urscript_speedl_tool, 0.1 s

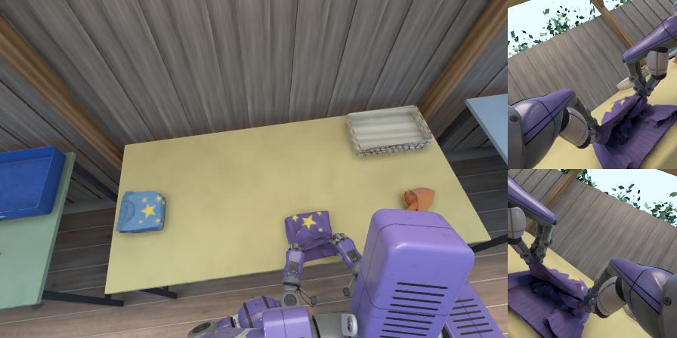R 251 1096 276, -25 77 59, -30 -64 71, 0, tips 12 35 125, 22 47 125, 1 50 127, -13 47 122. L 110 1096 247, 11 77 63, -12 64 -76, 0, tips 15 -36 125, 22 -50 126, 4 -47 126, -12 -47 122. Base. Camera 1943, -5 87 49, 100 6 0

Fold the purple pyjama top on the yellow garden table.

speedl(in_tool([-0.001, -0.025, 0.005, 0.00, 0.00, 0.00]), a=5) # right
rq_move(255) # right
set_thumb([0.000, 0.000, 0.000]) # right
set_index([0.000, 0.000, 0.000]) # right
set_middle([0.000, 0.000, 0.000]) # right
set_ring([0.000, 0.000, 0.000]) # right
speedl(in_tool([0.002, 0.020, 0.003, 0.02, -0.03, 0.02]), a=5) # left
rq_move(255) # left
set_thumb([0.000, 0.000, 0.000]) # left
set_index([0.000, 0.000, 0.000]) # left
set_middle([0.000, 0.000, 0.000]) # left
set_ring([0.000, 0.000, 0.000]) # left
set_base([0.000, 0.000, 0.00])
